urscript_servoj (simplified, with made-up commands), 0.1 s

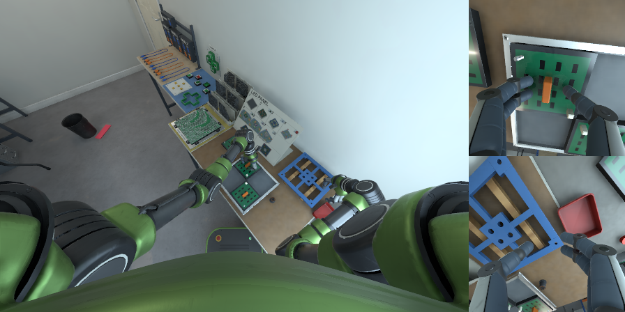R joints 56 -9 117 36 -89 120, 330 -470 977, 0 0 -100, -98 -19 0, 42, tips 0 -30 146, 12 29 146, -12 29 146. L joints -29 33 48 33 -95 67, 534 -85 892, 5 5 -100, -77 -63 -7, 47, tips 0 34 146, 12 -30 146, -12 -29 146. Torso joints 767. Base. Head 0 60. Camera 99 -2 1756, 50 0 -87, 0 -100 0
right: servoj([0.9701, -0.1535, 2.0365, 0.6311, -1.5614, 2.0862])
right: rq_move(170)
right: set_thumb([0.000, -0.030, 0.146])
right: set_index([0.012, 0.029, 0.146])
right: set_middle([-0.012, 0.029, 0.146])
left: servoj([-0.5001, 0.5675, 0.8411, 0.5758, -1.6599, 1.1641])
left: rq_move(161)
left: set_thumb([0.000, 0.034, 0.146])
left: set_index([0.012, -0.030, 0.146])
left: set_middle([-0.012, -0.029, 0.146])
set_torso([0.767])
set_base([0.000, 0.000, 0.0000])
set_head([0.0002, 1.0489])

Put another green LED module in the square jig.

right: servoj([1.0388, -0.1564, 2.0283, 0.6314, -1.5526, 2.0813])
left: servoj([-0.4996, 0.5256, 0.9840, 0.5737, -1.7323, 1.2334])
left: rq_move(164)
left: set_thumb([0.000, 0.031, 0.145])
left: set_middle([-0.012, -0.030, 0.146])
set_base([0.000, 0.000, 0.0001])
set_head([-0.0012, 1.0487])
